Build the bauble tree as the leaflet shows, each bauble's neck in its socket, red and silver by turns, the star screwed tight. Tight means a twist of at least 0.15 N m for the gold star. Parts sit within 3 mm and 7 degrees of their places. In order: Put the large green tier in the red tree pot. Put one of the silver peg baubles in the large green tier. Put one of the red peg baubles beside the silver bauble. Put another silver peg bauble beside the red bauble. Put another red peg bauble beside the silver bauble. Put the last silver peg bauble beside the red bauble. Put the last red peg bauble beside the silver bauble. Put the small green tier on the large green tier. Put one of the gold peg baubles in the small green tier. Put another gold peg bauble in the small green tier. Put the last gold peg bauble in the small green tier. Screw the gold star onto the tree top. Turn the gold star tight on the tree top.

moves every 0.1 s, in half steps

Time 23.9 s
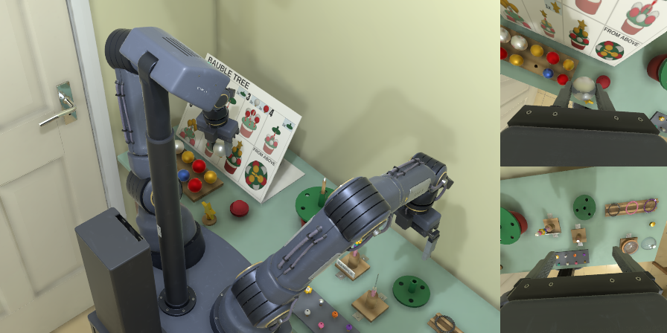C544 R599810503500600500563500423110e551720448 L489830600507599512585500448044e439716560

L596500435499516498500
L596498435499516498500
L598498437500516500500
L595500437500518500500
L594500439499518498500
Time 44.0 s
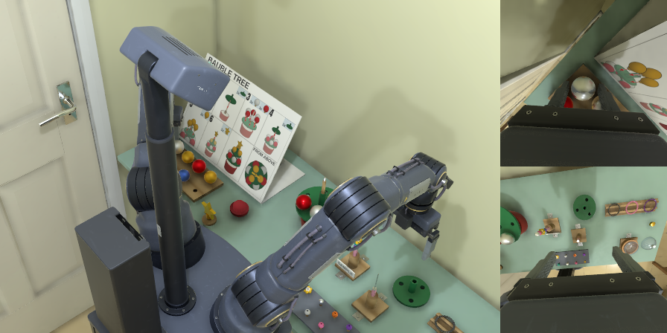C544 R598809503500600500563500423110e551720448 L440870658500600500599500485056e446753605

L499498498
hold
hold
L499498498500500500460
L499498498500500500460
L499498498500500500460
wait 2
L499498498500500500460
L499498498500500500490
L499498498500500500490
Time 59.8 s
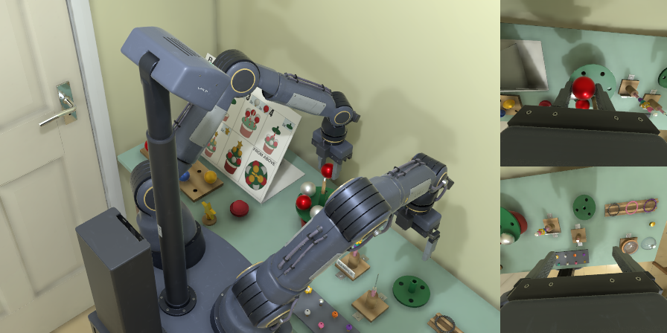C544 R599810503500600500563500423110e551720448 L562834585500600500564500423044e496735567

hold
hold
L497522499
L497546499
L496560501
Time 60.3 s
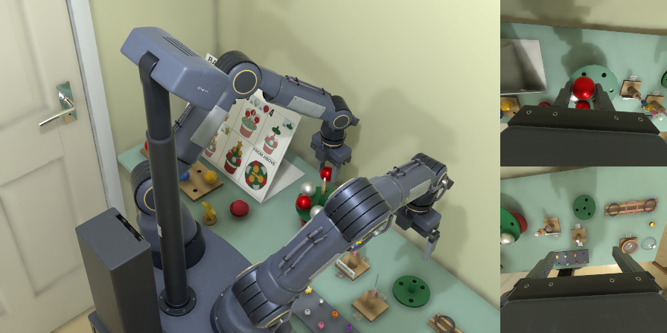C544 R599810503500600500563500423110e551720448 L561839585500600500564501423044e498737568

L497552502
L497540499
L497528499
L497520499
L497516499
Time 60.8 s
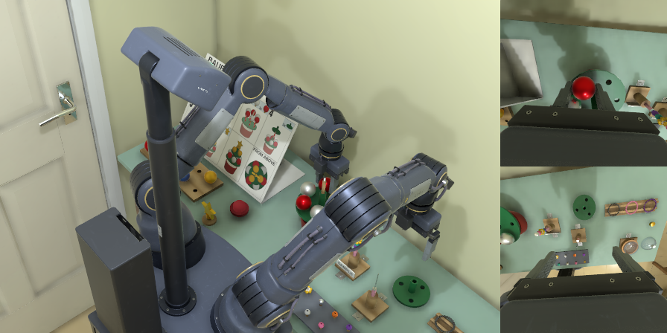C544 R599810503500600500563500423110e551720448 L561849585500600500564500423044e502741569

L498510501
hold
hold
L498502501500500500512
hold
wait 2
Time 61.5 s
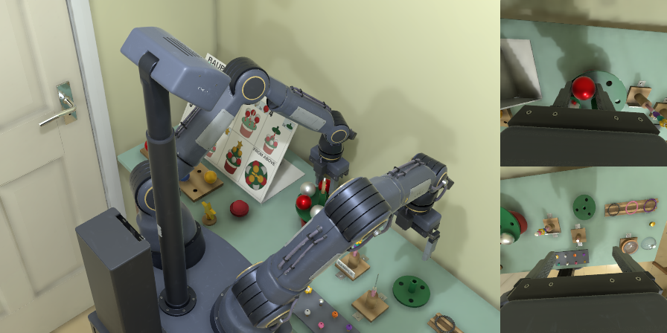C544 R599810503500600500563500423110e551720448 L561850585500600500564500423050e502742569

hold
L497496499
L497484499
L497462499
L497440499
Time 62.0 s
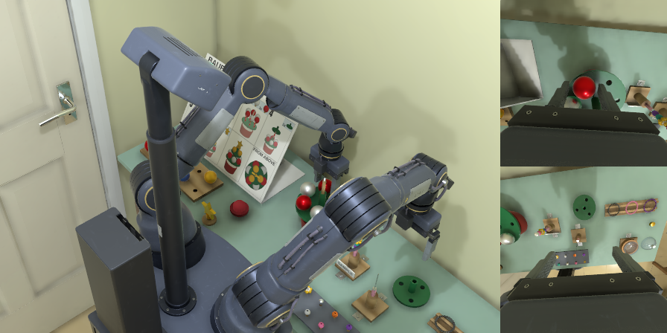C544 R599810503500600500563500423110e551720448 L561847585500600500564500423056e501740569

L492426498500502500500
L474426505500506500500
L444436513500512500500
L415454521500516500500
L399474525500516500500
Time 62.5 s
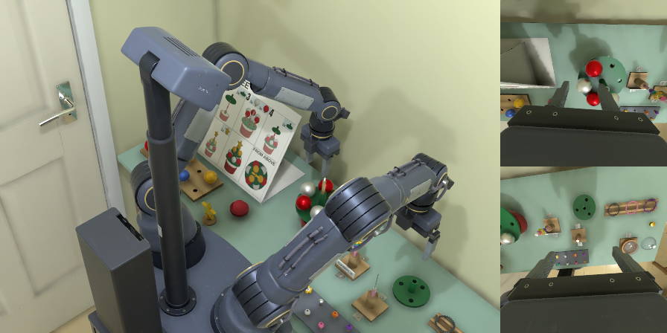C544 R599810503500600500563500423110e551720448 L551831587500600500558500418056e487730568

L394490528500516500500
L392498533498516501500
L395502537498516501500
L396502543500516500500
L400502548500516500500
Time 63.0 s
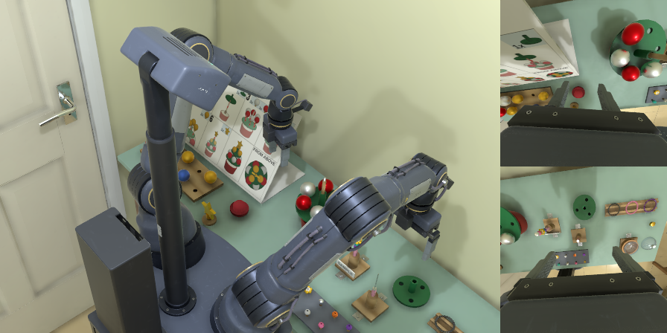C544 R599810503500600500563500423110e551720448 L524830596501600500545500411056e467723572

L403504553501516502500
L403506560501516502500
L406506561500516500500
L407504562500516500500
L409504561501516502500
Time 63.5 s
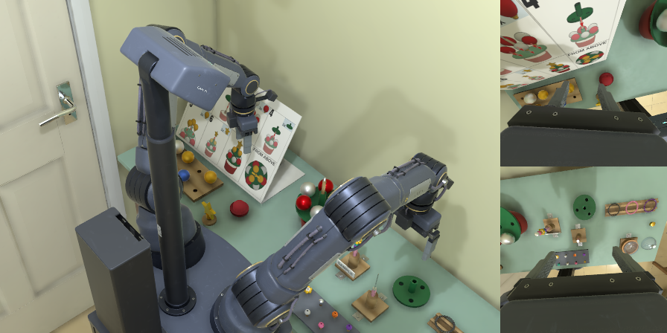C544 R599810503500600500563500423110e551720448 L500831612501600500532500405056e453722574

L410504563501516502500
L406506565500518500500
L410506563500516500500
L409506561500516500500
L410506563503516501500
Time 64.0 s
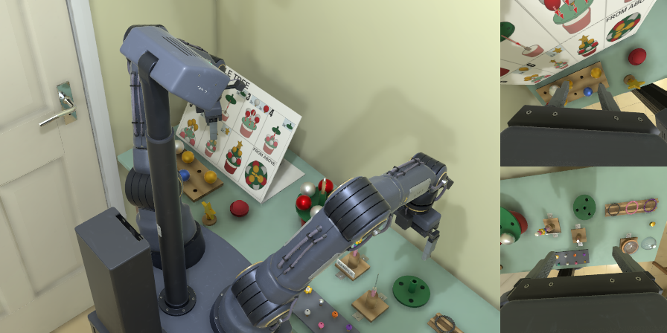C544 R598810503500600500563500423110e551720448 L476833628500600499517499401056e445723577

L408510564503516501500
L410520560501516502500
L414532558500514500500
L427550549500510500500
L443570538
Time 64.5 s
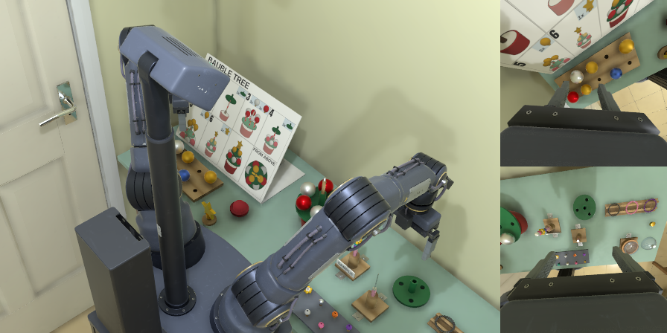C544 R598809503500600500563500423110e551720448 L454840643500600499505499400056e440730586

L465578523
L482570512
L492546503
L497520499
L499504498
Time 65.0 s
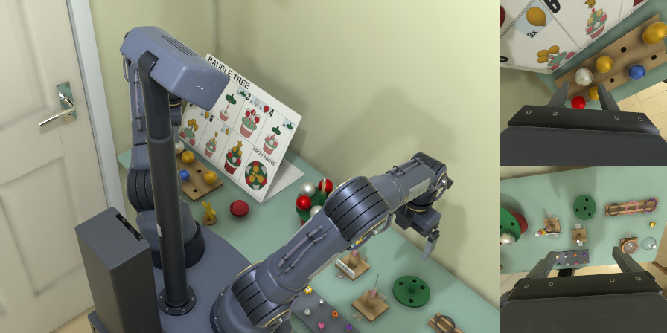C544 R598809503500600500563500423110e551720448 L449855647500600500504500400056e440739595

L501500497
hold
hold
L499498498
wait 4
L502498496
hold
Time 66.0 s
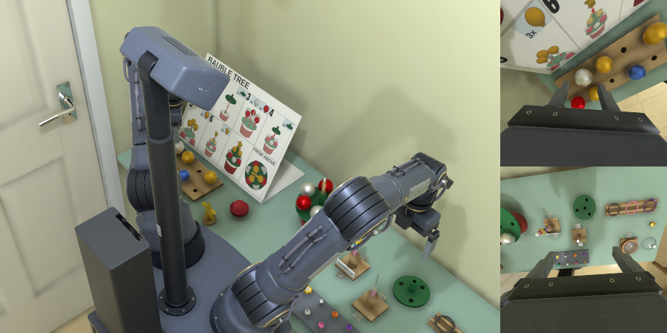C544 R598809503500600500563500423110e551720448 L449855647500600500504500400056e441739595

hold
hold
L498516497
L496536498
L499550498
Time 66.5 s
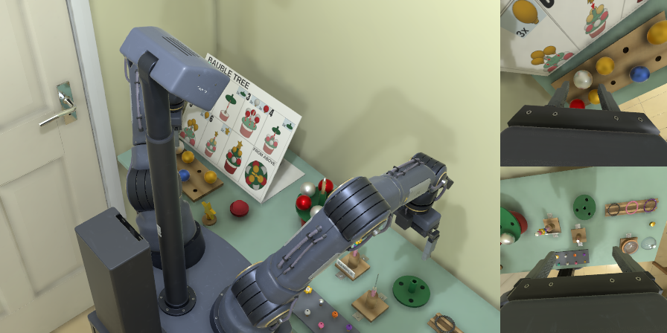C544 R598810503500600500563500423110e551720448 L449860647500600500504500400056e441741597

L500548500
L499544498
L499536498
L499520498
L499508498
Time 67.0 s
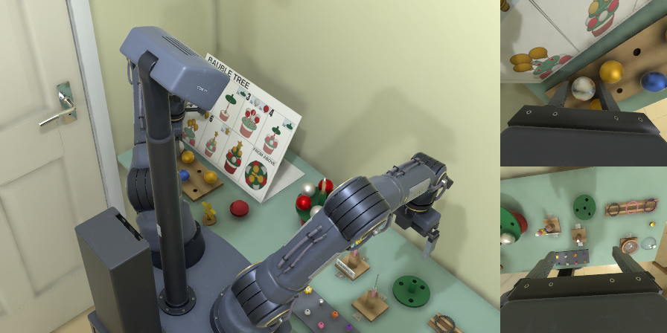C544 R598809503500600500563500423110e551720448 L449870647500600500504500400056e442747602

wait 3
L499498498500500500460
L499498498500500500460
L500498500500500500460
hold
L501498497500500500490
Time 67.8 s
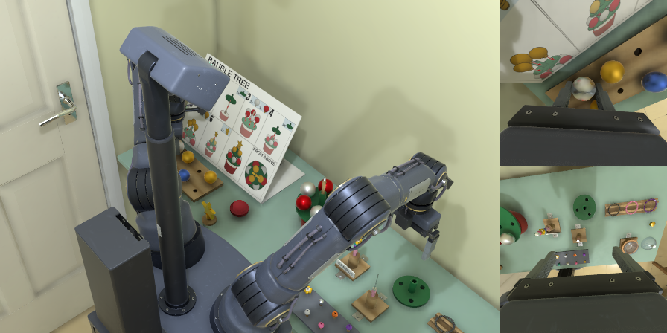C544 R598809503500600500563500423110e551720448 L449870647500600500504500400044e442748602

L501498497500500500490
L499484498502500499490
L499458498
L506430494500502500500
L517408489
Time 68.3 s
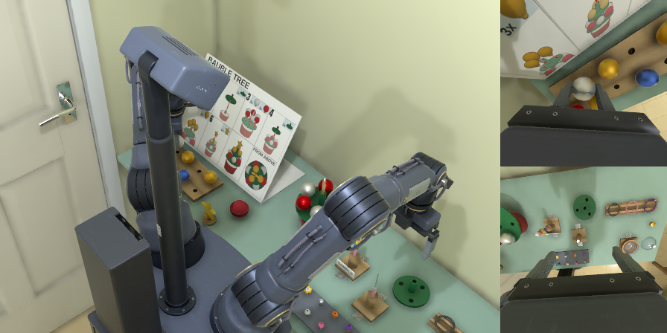C544 R598809503500600500563500423110e551720448 L449862647500600500504500400044e441742598

L528400481500504500500
L535394477500504500500
L542394472500504500500
L547394469500506500500
L555406463498506501500
